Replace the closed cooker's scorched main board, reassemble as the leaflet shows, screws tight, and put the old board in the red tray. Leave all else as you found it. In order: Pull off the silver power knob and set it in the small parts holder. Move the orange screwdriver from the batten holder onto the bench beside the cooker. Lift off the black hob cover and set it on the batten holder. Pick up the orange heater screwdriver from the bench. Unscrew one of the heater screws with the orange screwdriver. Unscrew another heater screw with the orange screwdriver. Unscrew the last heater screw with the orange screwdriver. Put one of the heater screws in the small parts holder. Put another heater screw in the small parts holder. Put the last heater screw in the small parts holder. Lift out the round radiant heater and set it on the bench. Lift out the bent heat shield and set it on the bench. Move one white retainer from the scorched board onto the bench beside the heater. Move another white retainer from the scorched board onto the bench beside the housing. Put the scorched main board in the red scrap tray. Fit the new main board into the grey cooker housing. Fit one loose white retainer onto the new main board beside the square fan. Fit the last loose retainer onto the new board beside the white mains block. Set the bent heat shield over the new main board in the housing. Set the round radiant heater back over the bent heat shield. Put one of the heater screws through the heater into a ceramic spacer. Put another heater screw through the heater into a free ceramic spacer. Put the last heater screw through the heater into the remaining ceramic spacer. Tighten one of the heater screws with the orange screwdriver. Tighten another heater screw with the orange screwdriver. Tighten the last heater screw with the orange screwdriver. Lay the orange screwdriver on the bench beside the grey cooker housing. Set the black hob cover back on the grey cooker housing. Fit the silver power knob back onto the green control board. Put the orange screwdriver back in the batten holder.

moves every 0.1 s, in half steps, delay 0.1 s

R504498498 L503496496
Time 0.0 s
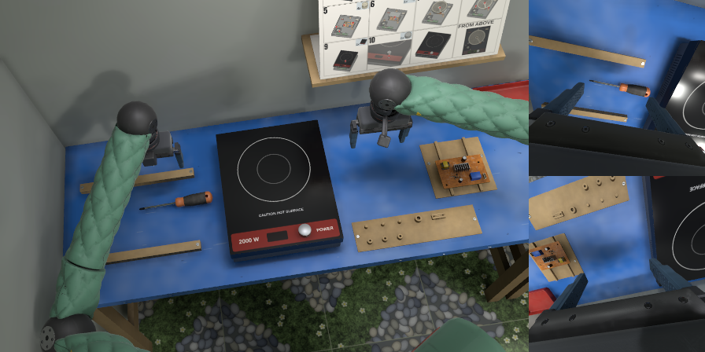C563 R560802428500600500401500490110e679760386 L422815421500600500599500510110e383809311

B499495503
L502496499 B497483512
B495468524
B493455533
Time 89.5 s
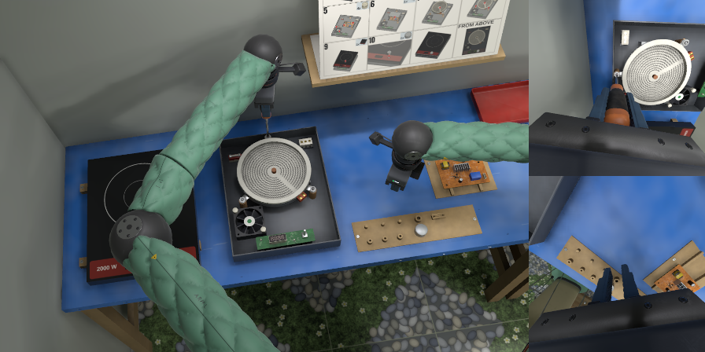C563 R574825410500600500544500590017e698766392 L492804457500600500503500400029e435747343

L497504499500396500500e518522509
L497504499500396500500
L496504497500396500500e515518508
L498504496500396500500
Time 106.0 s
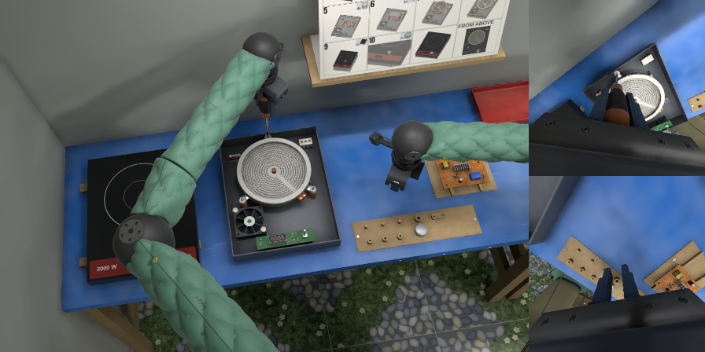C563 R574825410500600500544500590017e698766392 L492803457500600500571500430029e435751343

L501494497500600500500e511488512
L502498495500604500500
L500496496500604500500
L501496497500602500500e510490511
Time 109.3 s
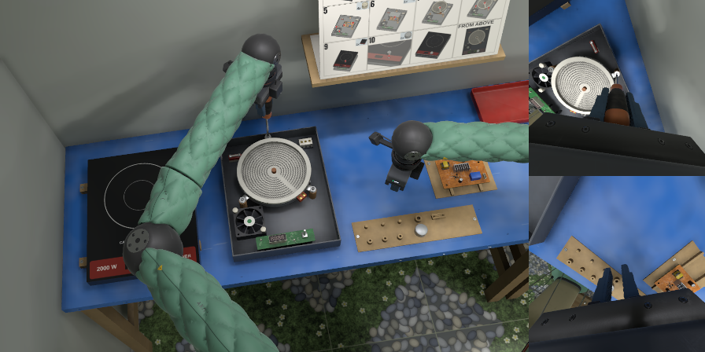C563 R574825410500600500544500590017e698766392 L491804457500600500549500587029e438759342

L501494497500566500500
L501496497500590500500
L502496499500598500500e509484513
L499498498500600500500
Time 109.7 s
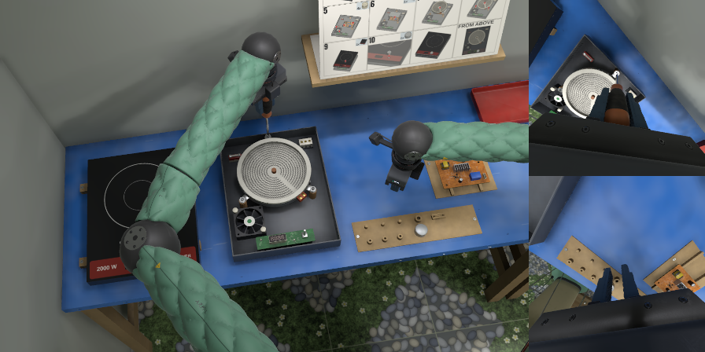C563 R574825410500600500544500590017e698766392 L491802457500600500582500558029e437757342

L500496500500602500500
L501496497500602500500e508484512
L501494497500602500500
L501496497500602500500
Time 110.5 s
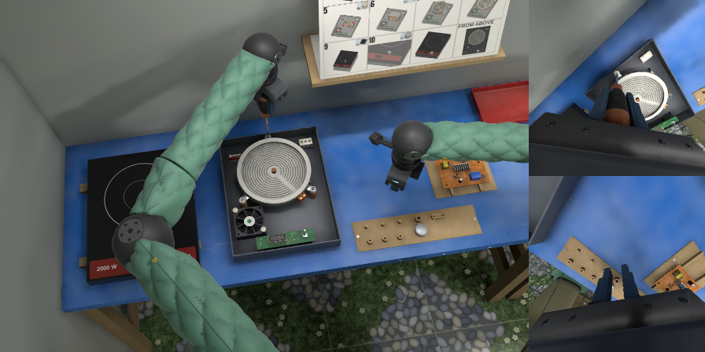C563 R574825410500600500544500590017e698766392 L492803457500600500572500430029e435750343

L503498496500602500500
L501496497500602500500e511490512
L500496496500602500500
L500496496500596500500
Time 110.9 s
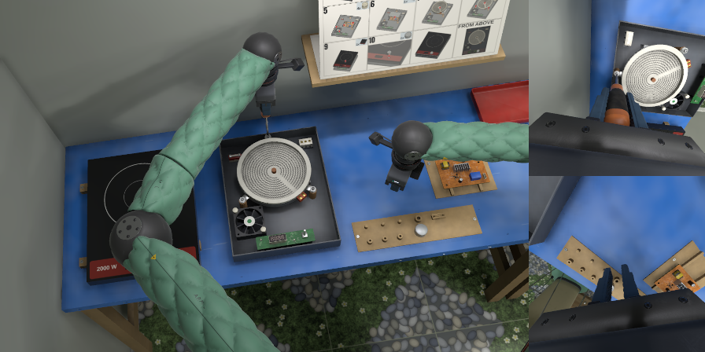C563 R574825410500600500544500590017e698766392 L492803457500600500496500400029e435747343

L500504496500564500500
L501512497500522500500
L501510497500486500500
L501504497500462500500e514506511
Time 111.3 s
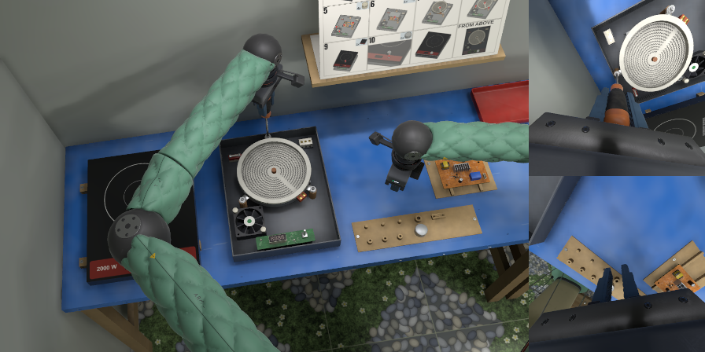C563 R574825410500600500544500590017e698766392 L492804457500600500453500412029e434747343

L499504498500432500500
L499504498499410498500
L499504498500400500500
L499504498500396500500e518522509
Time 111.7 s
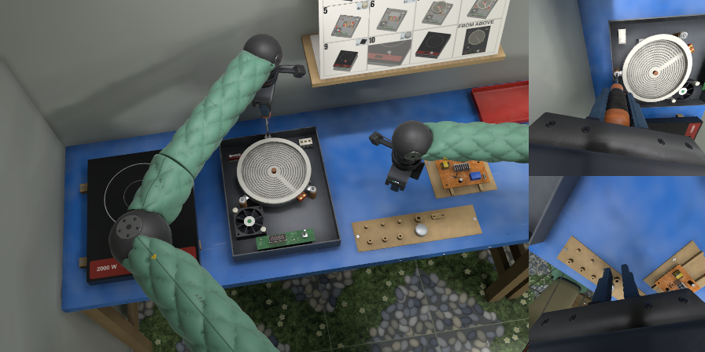C563 R574825410500600500544500590017e698766392 L492804457500600500494500400029e435748343

L499504498500396500500
L497504499502394499500e515518508
L499504498502396499500
L496504497502396499500
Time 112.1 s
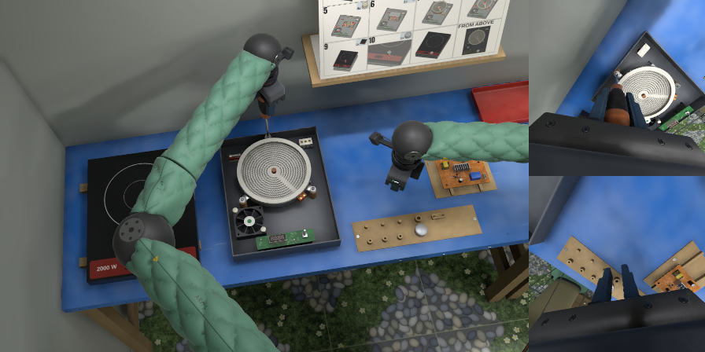C563 R574825410500600500544500590017e698766392 L492804457500600500563500422029e436750343

L498504496502396499500e515522508
L496504497502396499500
L498504496500396500500
L498504496500394500500e517522507
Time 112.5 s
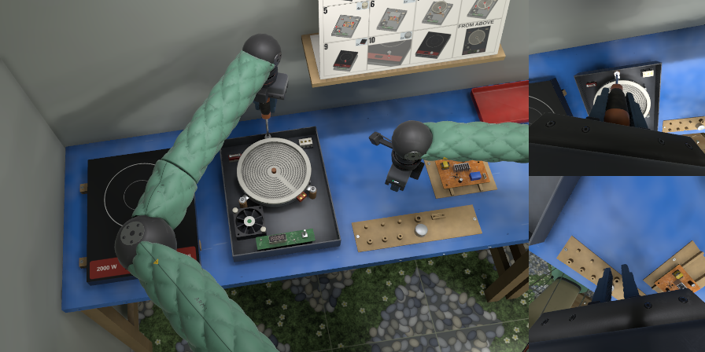C563 R574825410500600500544500590017e698766392 L491804457500600500599500485029e436753342

L498504496502394499500
L498504496502396499500
L498504496502394499500e517524507
L498504496502400499500
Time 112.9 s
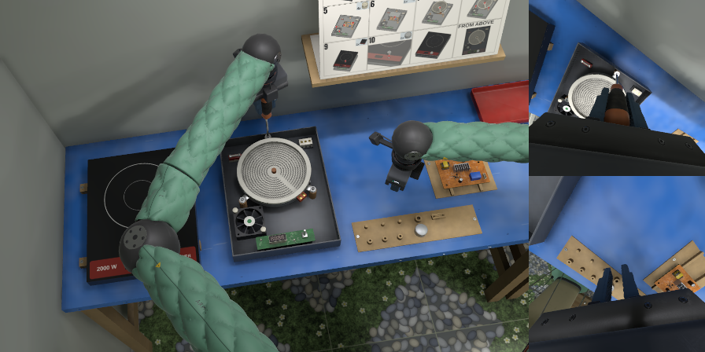C563 R574825410500600500544500590017e698766392 L491804457499600500583500556029e437757342

L498504496502438499500
L498504496500474500500
hold
hold
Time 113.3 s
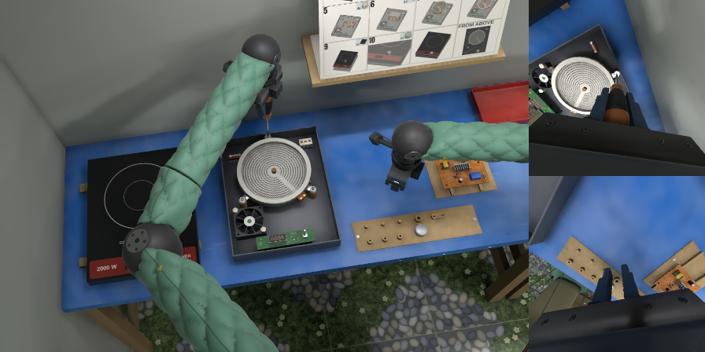C563 R574825410500600500544500590017e698766392 L491804457500600500548500587029e438759342

L501496497
L501488497500502500500
L499486498500516500500
L499490498502536499500
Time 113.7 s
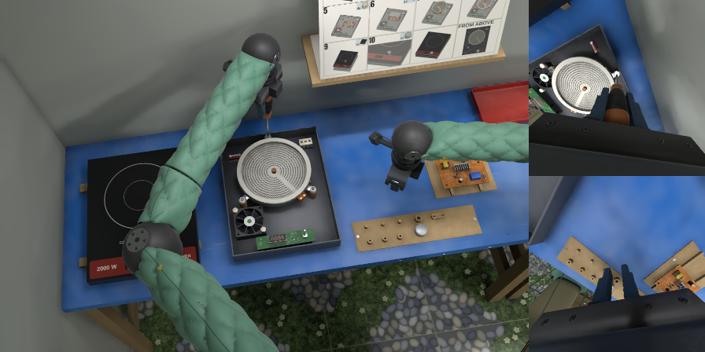C563 R574825410500600500544500590017e698766392 L491803457500600500550500587029e438759342

L500494496500566500500
L501496497500588500500e506480512
L500496500500598500500
L500496500500600500500
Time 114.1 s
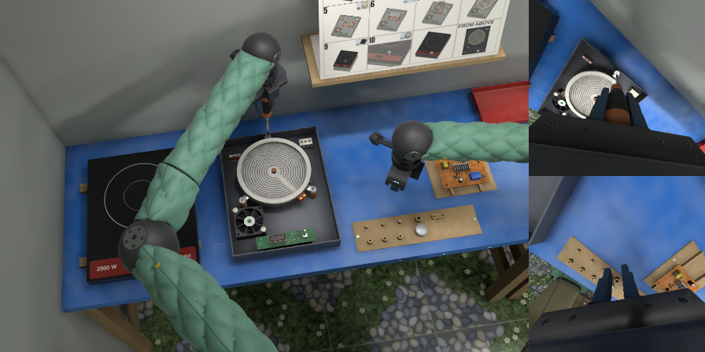C563 R574825410500600500544500590017e698766392 L491803457500600500586500551029e437756342

L501496497500604500500
L501494497500602500500e507484510
L501496497500600500500
L501496497500600500500
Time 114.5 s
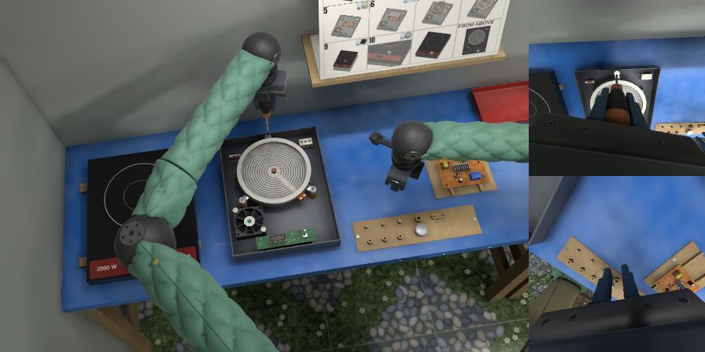C563 R574825410500600500544500590017e698766392 L491802457500600500598500479029e436753342

L501496497500602500500
L501496497500604500500e511488512
L503498496500602500500
L503496496500602500500
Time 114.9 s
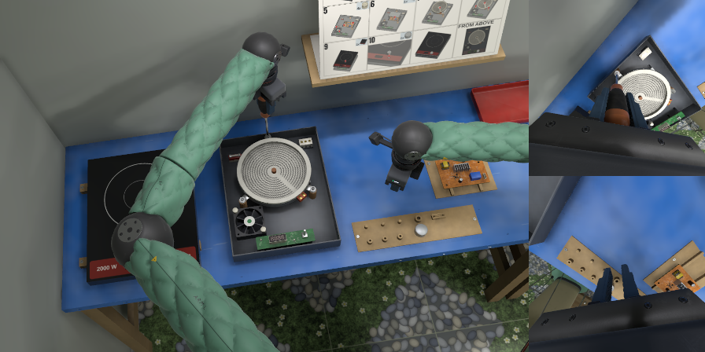C563 R574825410500600500544500590017e698766392 L492803457500600500558500418029e435750343

L503496496500602500500
L501496497500604500500e511488512
L500496496500604500500
L500496496500596500500
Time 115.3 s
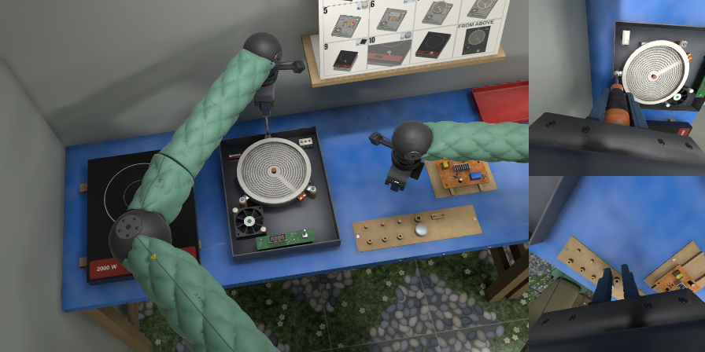C563 R574825410500600500544500590017e698766392 L492803457500600500487500401029e435747343

L500504496500560500500
L499512498
L499510498500488500500
L501504497500462500500
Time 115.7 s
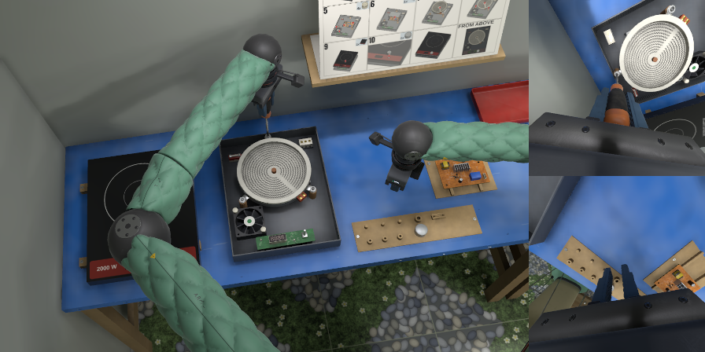C563 R574825410500600500544500590017e698766392 L492804457500600500453500412029e434746343

L499504498500432500500e513510509
L499504498500410500500
L499504498499398498500
L499504498500396500500
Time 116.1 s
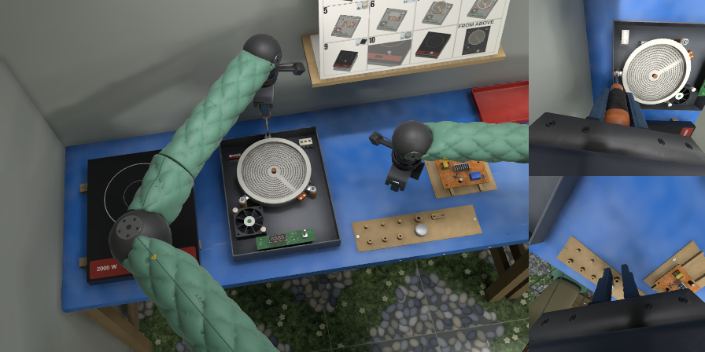C563 R574825410500600500544500590017e698766392 L492804457500600500503500400029e435747343

L499504498500396500500e518522509
L499504498500394500500
L499504498502394499500e515520508
L498504496502394499500
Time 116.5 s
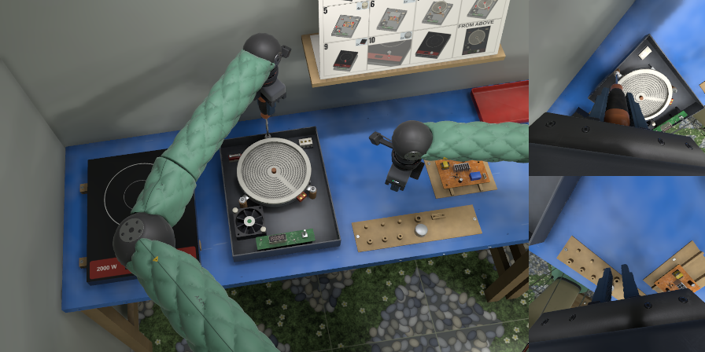C563 R574825410500600500544500590017e698766392 L492804457500600500570500428029e436750343

L496504497502394499500
L496504497500396500500e517522507
L496504497500394500500
L498504496502396499500
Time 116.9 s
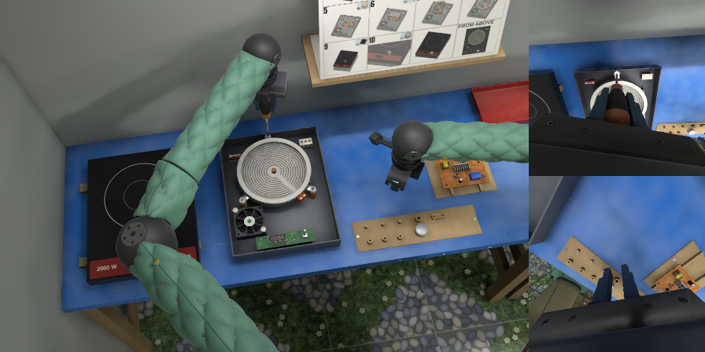C563 R574825410500600500544500590017e698766392 L491804457500600500600500495029e436754342

L498504496502396499500e514520506
L498504496502396499500
L498504496500394500500
L498504496500404500500
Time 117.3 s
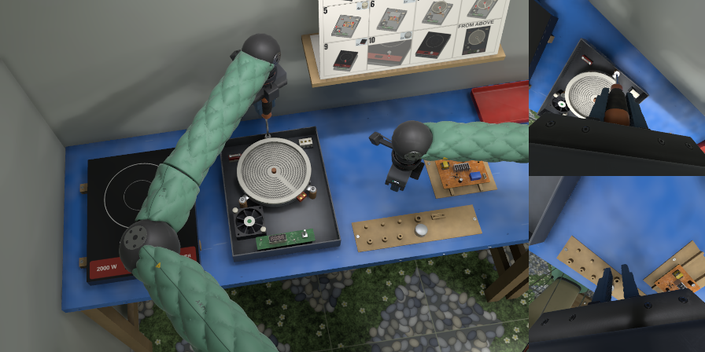C563 R574825410500600500544500590017e698766392 L491804457500600500576500564029e437757342

L498504496500438500500
L500504496502474499500
hold
hold
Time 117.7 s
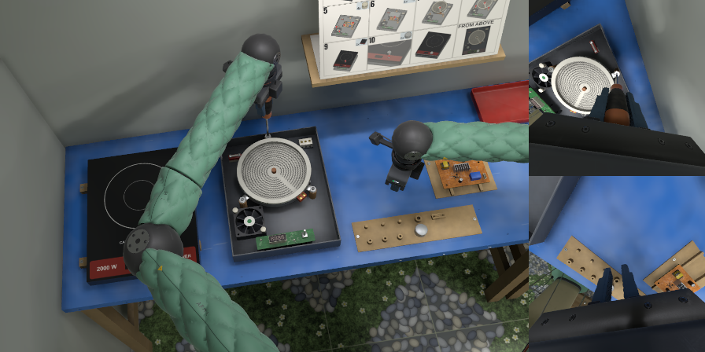C563 R574825410500600500544500590017e698766392 L491804457500600500548500588029e438760342

L499496498
L499488498500502500500
L499486498500516500500e509488513
L501488497501536502500e509484513
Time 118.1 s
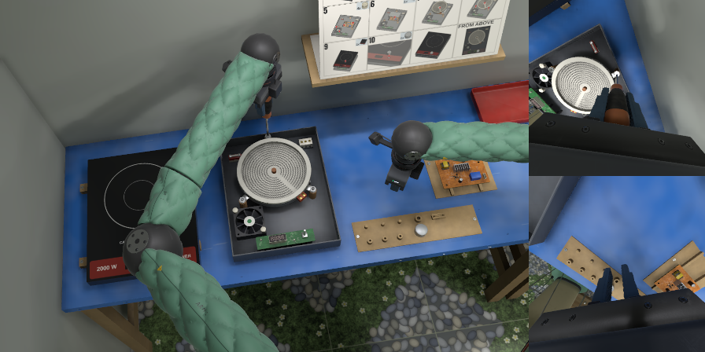C563 R574825410500600500544500590017e698766392 L491803457500600500550500587029e438760342

L501494497500566500500e511490512
L501494497500588500500
L499496498500600500500e509486513
L500496500500602500500
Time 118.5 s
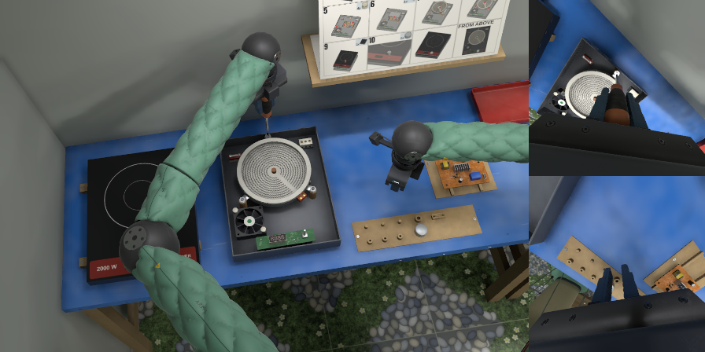C563 R574825410500600500544500590017e698766392 L491802457500600500586500551029e437757342

L500498500500602500500
L501498497500602500500e509486513
L501496497500600500500
L501494497500602500500
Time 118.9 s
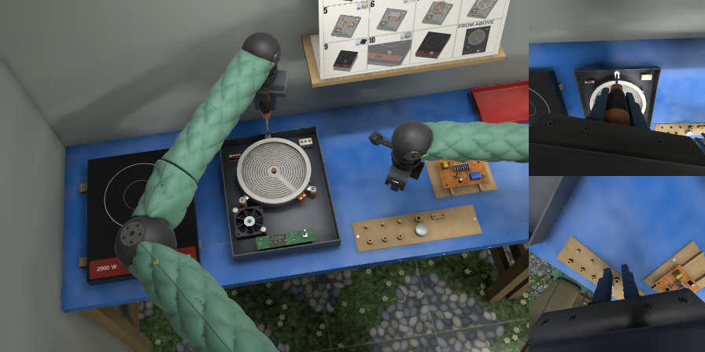C563 R574825410500600500544500590017e698766392 L491802457500600500598500479029e436753342

L503496496500602500500e510488511
L503496496500602500500
L501496497500602500500
L501498497500602500500
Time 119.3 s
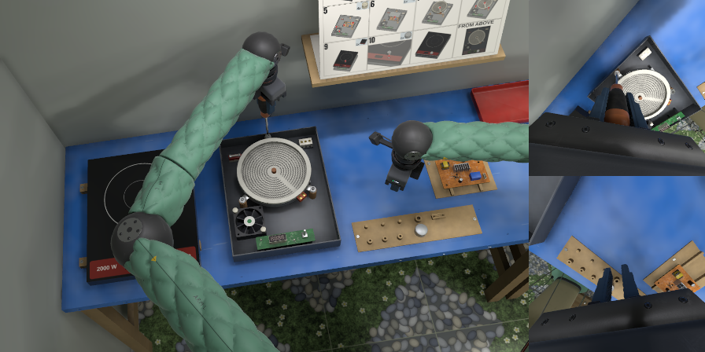C563 R574825410500600500544500590017e698766392 L492802457500600500558500418029e435749343

L501496497500602500500e511488512
L502496495500604500500
L500494496500602500500
L500498496500596500500
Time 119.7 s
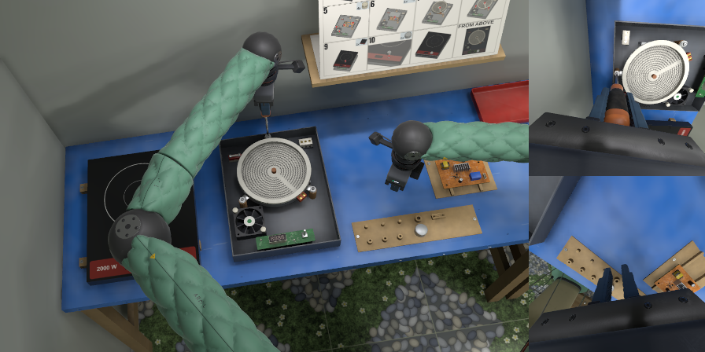C563 R574825410500600500544500590017e698766392 L492802457500600500496500400029e434747343

L501504497500562500500
L501512497
L501510497500486500500
L499504498500462500500e514506511
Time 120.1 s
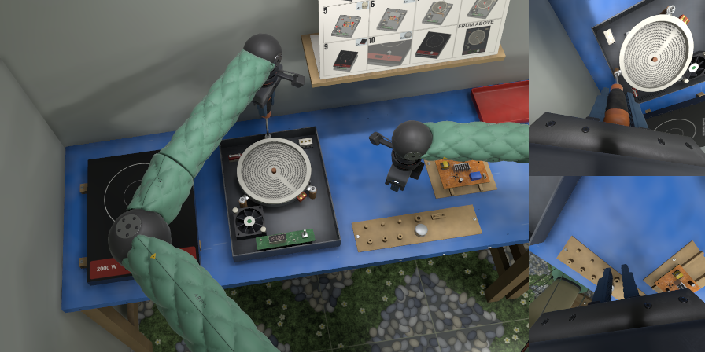C563 R574825410500600500544500590017e698766392 L492804457500600500453500412029e434747343

L499504498500432500500
L499504498500410500500
L499504498500396500500
L499504498502396499500e515520508
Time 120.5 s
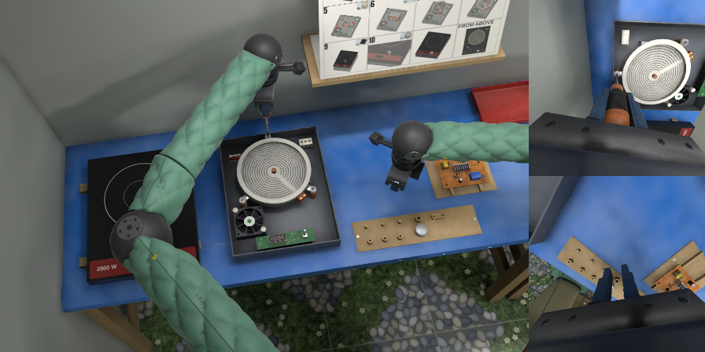C563 R574825410500600500544500590017e698766392 L492804457500600500503500400029e435748343

L499504498502392499500
L499504498500392500500
L499504498500396500500e518522509
L496504497502394499500
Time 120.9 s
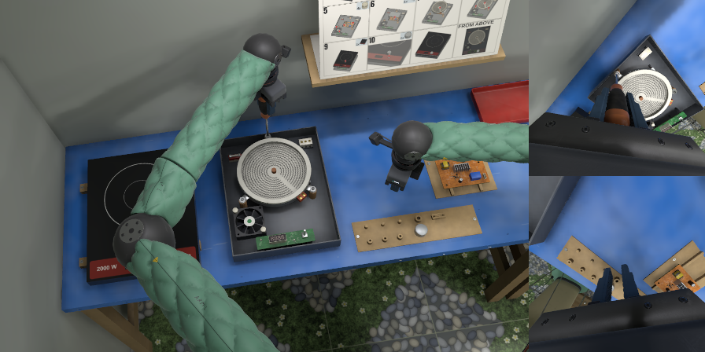C563 R574825410500600500544500590017e698766392 L492804457499600500571500430029e436751343

L496504497501396497500e515522508
L496504497502394499500
L498504496500392500500
L498504496500394500500e517522507
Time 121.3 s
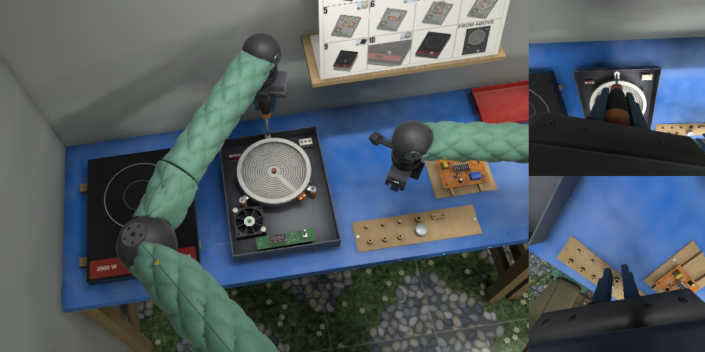C563 R574825410500600500544500590017e698766392 L491804457500600500600500497029e436754342

L498504496500396500500
L498504496502404499500
L500504496502436499500
hold
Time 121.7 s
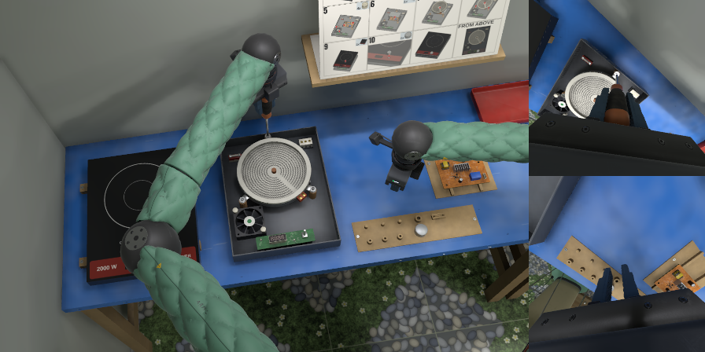C563 R574825410500600500544500590017e698766392 L491804457500600500578500562029e437757342

L498504496500494500500
Le509498509
hold
hold
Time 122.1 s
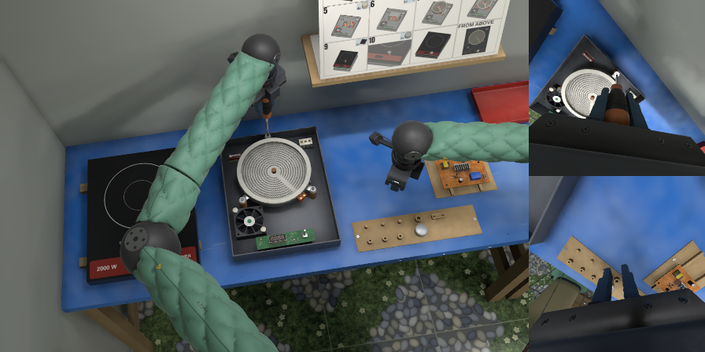C563 R574825410500600500544500590017e698766392 L491804457500600500575500566029e437758342

L501474497
L499450494500500500500
L493442477500508500500
L485460452500518500500
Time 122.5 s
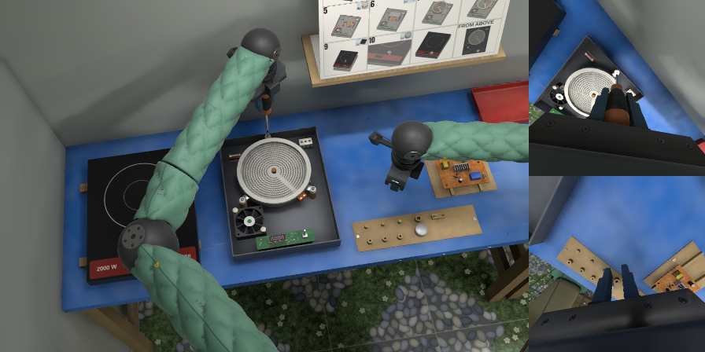C563 R574825410500600500544500590017e698766392 L491798456500600500576500565029e437755342

L477476433500526500500
L471488421500532500500
L468498415499534498500
L469500412499536498500e451498442
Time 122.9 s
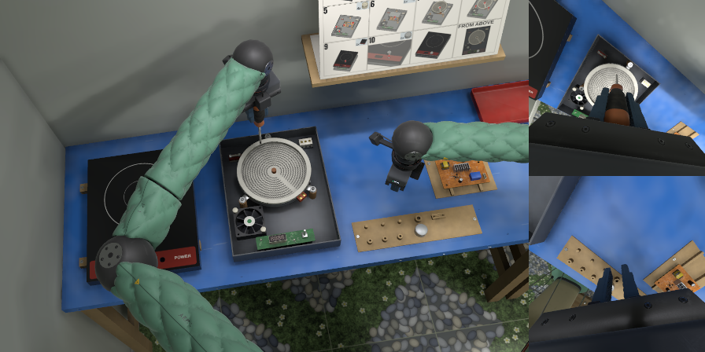C563 R574825410500600500544500590017e699766392 L486794442499600501587500549029e427754333

L470498414497536499500
L470496414498536501500
L472498413500536500500
L472498413500536500500
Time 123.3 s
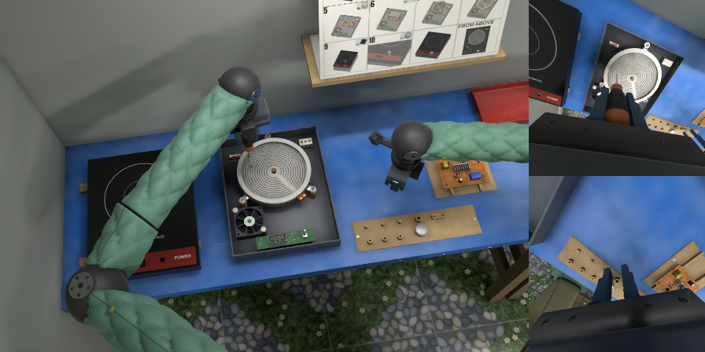C563 R574825410500600500544500590017e698766392 L480794425500600501597500524029e415753319

L475500423497532499500
L478504435497528499500
L487516457500518500500
L494524479500516500500
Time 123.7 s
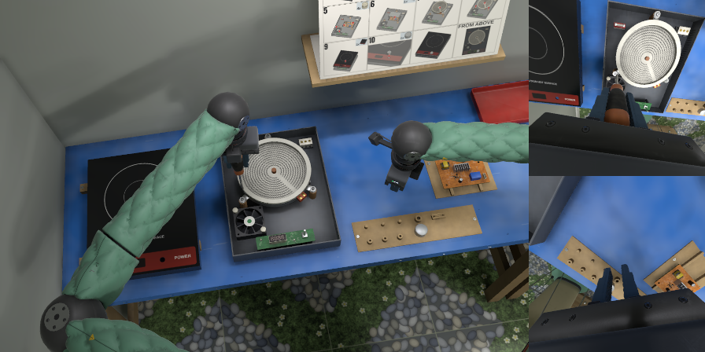C563 R573825410500600500544500590017e698766392 L474795410500600500600500502029e407752305

L502518495500544500500
L504504500500578500500e504492512
L504496498500596500500
L503494496500600500500
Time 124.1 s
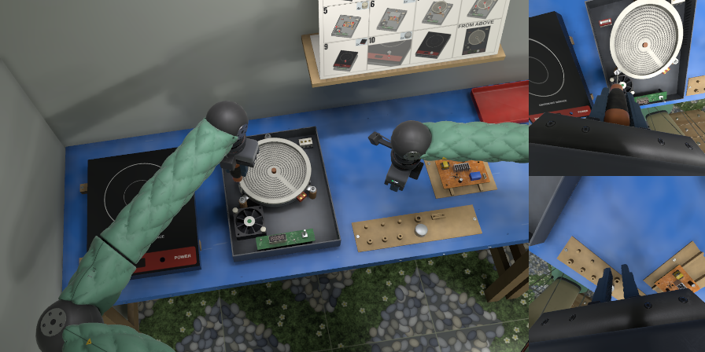C563 R573825410500600500544500590017e698766392 L474799409500600500593500464029e406752302

L503496496500604500500
L504496498501604502500e505490513
L504496498501602502500
L504496498500600500500
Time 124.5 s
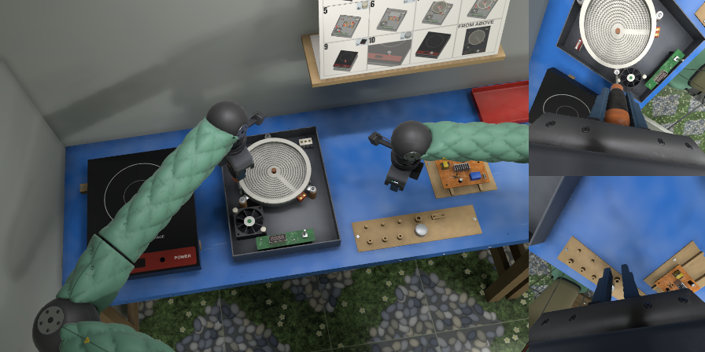C563 R573825410500600500544500590017e698766392 L474799408500600500544500410029e405750302

L503498496500602500500
L503496496500602500500e505492513
L503494496500602500500
L503494496500602500500
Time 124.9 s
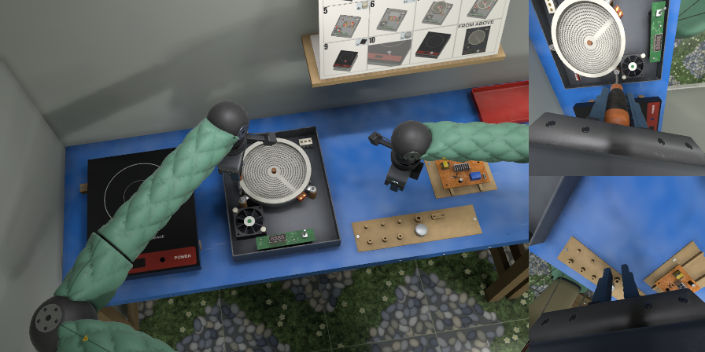C563 R573825410500600500544500590017e698766392 L475799408500600500471500404029e405748302

L503496496500600500500
L501496497502604499500e503490510
L501496497502602499500
L501496497500602500500
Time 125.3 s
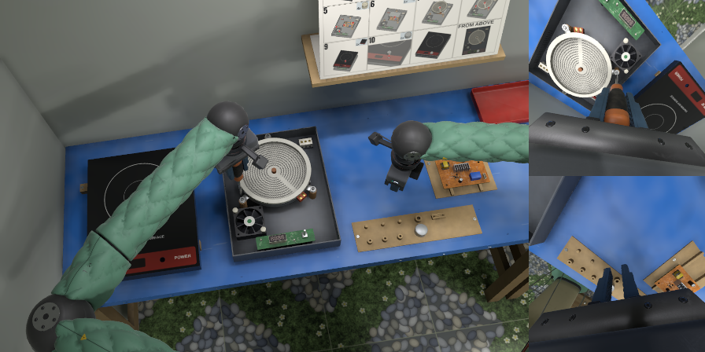C563 R573825410500600500544500590017e698766392 L474799408500600500415500448029e404745302

L503496496500604500500
L502496499500594500500
L502496499500562500500
L502496499500524500500
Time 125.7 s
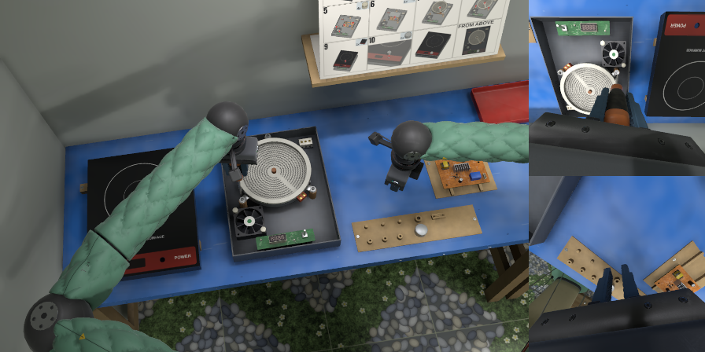C563 R573825410500600500544500590017e698766392 L474799408500600500400500509029e404744302

hold
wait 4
L505496497
Le507498514
hold
